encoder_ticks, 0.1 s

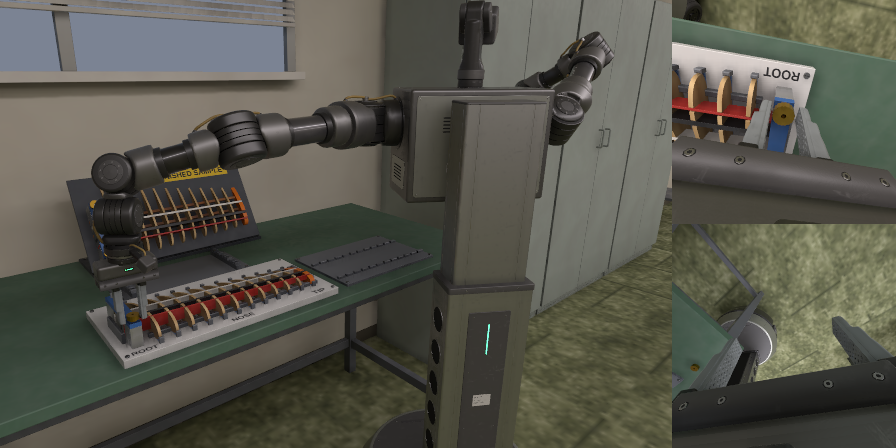R joints -49 140 30 110 -52 19 142, 492 -386 1029, 0 0 -100, 13 -99 0, 110. L joints 89 131 -116 43 -72 20 33, -217 792 910, 0 0 -100, -47 88 0, 31. Torso joints 772. Base. Camera -1174 512 1383, 95 -14 -29, -14 -99 0
1495,3639,2390,3298,1455,2265,3666,110,3058,3534,728,2533,1231,2274,2426,31,772,0,0,2048

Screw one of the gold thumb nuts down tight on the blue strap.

1493,3640,2390,3298,1456,2264,3666,110,3065,3531,735,2519,1220,2267,2737,31,773,0,0,2048
